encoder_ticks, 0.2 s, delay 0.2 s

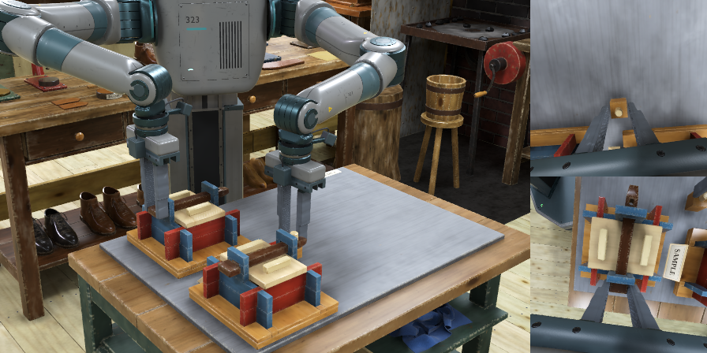R joints 101 37 -110 95 -82 76 -58, 644 -220 124, 0 0 -100, 91 41 0, 35. L joints 85 15 -94 72 87 -83 -5, 705 54 66, 0 0 -100, 88 47 0, 40. Torso joints 711. Base. Camera 1963 -328 740, -89 23 -38, 24 97 1
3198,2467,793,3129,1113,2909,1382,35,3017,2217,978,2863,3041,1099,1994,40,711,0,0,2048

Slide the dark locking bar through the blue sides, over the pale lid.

3197,2467,793,3128,1113,2908,1382,25,3009,2217,975,2862,3032,1107,1997,40,712,0,0,2048
